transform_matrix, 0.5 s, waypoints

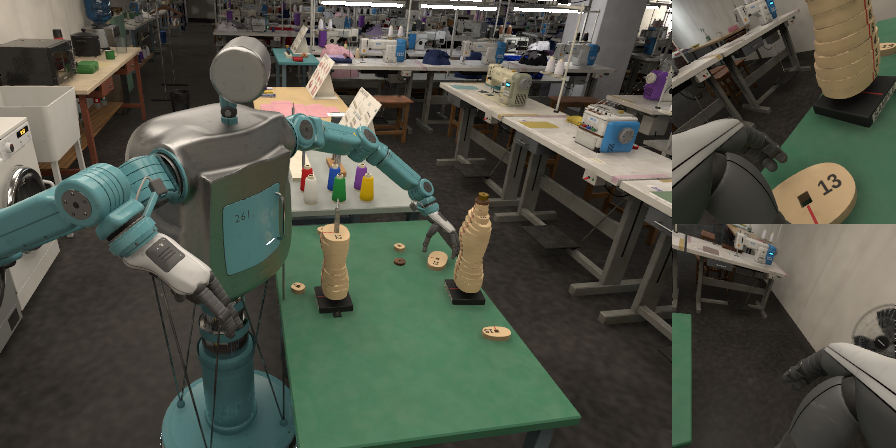R 418 -401 423, 0 31 -95, 100 0 0, 96, tips 15 -11 123, 21 103 125, 4 104 125. L 404 627 39, 7 -30 -95, -98 -22 0, 83, tips 15 2 124, 21 -96 126, 4 -96 125. Base. Camera 881 -774 866, -48 75 -46, 83 56 4
right matrix: 0.002 1.000 -0.001 0.418 0.951 -0.001 0.309 -0.401 0.309 -0.001 -0.951 0.423; gripper: 0.096; thumb: 0.015 -0.011 0.123; index: 0.021 0.103 0.125; middle: 0.004 0.104 0.125
left matrix: 0.210 -0.975 0.071 0.404 -0.927 -0.222 -0.303 0.627 0.312 -0.002 -0.950 0.039; gripper: 0.083; thumb: 0.015 0.002 0.124; index: 0.021 -0.096 0.126; middle: 0.004 -0.096 0.125
base: 0.000 0.000 0.000

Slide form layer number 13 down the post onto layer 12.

right matrix: 0.002 1.000 -0.001 0.418 0.951 -0.001 0.309 -0.400 0.309 -0.001 -0.951 0.422; thumb: 0.015 -0.012 0.124; index: 0.021 0.105 0.125; middle: 0.004 0.105 0.125
left matrix: 0.214 -0.974 0.073 0.404 -0.926 -0.226 -0.302 0.627 0.311 -0.003 -0.951 0.018; gripper: 0.072; thumb: 0.015 -0.005 0.124; index: 0.021 -0.092 0.126; middle: 0.004 -0.091 0.125
base: 0.000 0.000 0.001
